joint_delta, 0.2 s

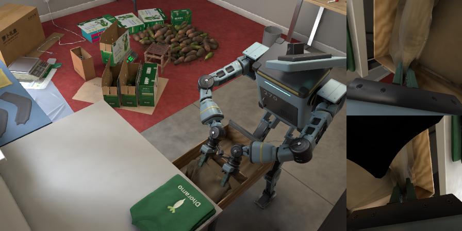R joints 104 20 -109 83 44 -55 -5, 625 -81 147, 55 5 -83, 83 -1 55, 11. L joints 102 16 -107 79 43 -66 -5, 623 90 137, 54 12 -83, -84 0 -54, 9. Torso joints 415. Base. Camera 1504 649 1558, -49 -55 -68, -76 65 2

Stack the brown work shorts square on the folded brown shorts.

R493510484538466492541495 L498503478534478482544496
